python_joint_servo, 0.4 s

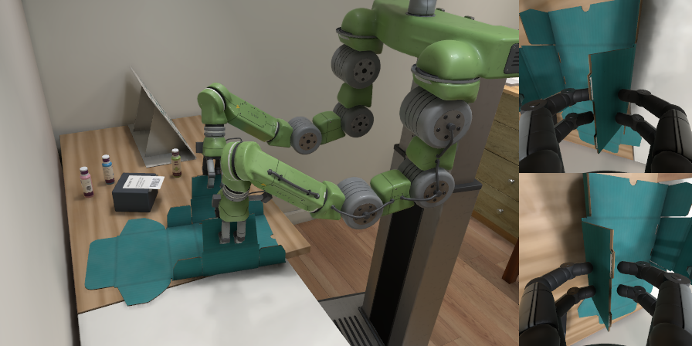R joints -2 -5 69 60 134 157 35, 527 -97 121, 8 34 -94, -3 94 34, 30, tips 18 -23 131, 18 23 130, -18 23 131, -18 -22 130. L joints -2 -6 69 60 134 157 34, 526 99 121, 8 -34 -94, 3 94 -34, 30, tips 18 23 131, 18 -23 131, -18 -23 131, -18 22 130. Torso joints 664. Base. Camera 671 935 773, -23 -84 -50, -97 25 2
right.servo_j([-0.036, -0.096, 1.198, 1.054, 2.346, 2.735, 0.606])
right.gripper.move(0.030)
right.move_thumb(0.018, -0.023, 0.131)
right.move_index(0.018, 0.023, 0.130)
right.move_middle(-0.018, 0.023, 0.131)
right.move_ring(-0.018, -0.022, 0.130)
left.servo_j([-0.032, -0.096, 1.200, 1.051, 2.336, 2.744, 0.589])
left.gripper.move(0.030)
left.move_thumb(0.018, 0.023, 0.131)
left.move_index(0.018, -0.023, 0.131)
left.move_middle(-0.018, -0.023, 0.131)
left.move_ring(-0.018, 0.022, 0.130)
torso.move(0.664)
base.move(0.000, 0.000, 0.000)

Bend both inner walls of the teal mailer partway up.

right.servo_j([-0.020, -0.100, 1.209, 1.046, 2.343, 2.744, 0.584])
right.move_index(0.018, 0.023, 0.131)
right.move_ring(-0.018, -0.023, 0.130)
left.servo_j([0.009, -0.122, 1.258, 1.001, 2.357, 2.729, 0.561])
left.move_thumb(0.018, 0.023, 0.130)
torso.move(0.662)
